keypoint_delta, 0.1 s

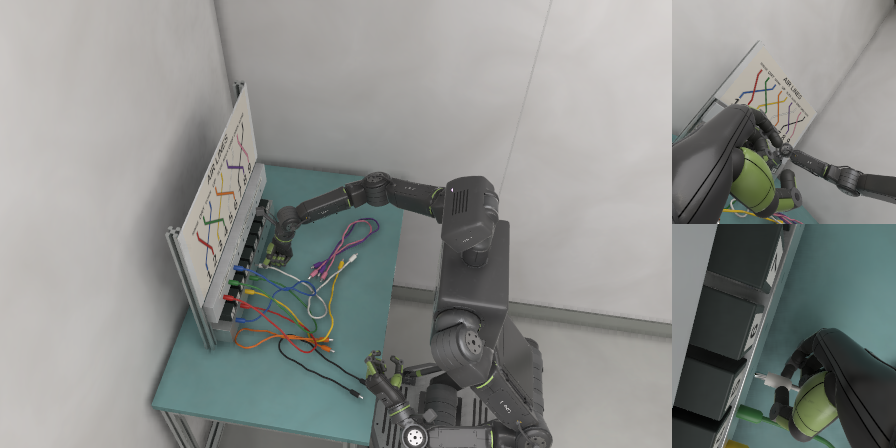R -261 1705 1229, -49 60 -63, 17 77 61, 3, tips 17 33 107, 19 56 108, 7 45 62, -10 44 56, -22 42 51. L 106 1497 809, 10 -9 99, 87 49 -5, 17, tips 17 -25 106, 17 -69 108, 6 -44 75, -10 -40 66, -21 -39 59. Base. Camera 1746, -1 77 64, 100 2 0

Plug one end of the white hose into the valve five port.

R499500502501504502499497497t500507496i503486491m500500500r500500500l500500500 L500500500504502500496498500t500500500i500500500m500500500l500500499 B500500500
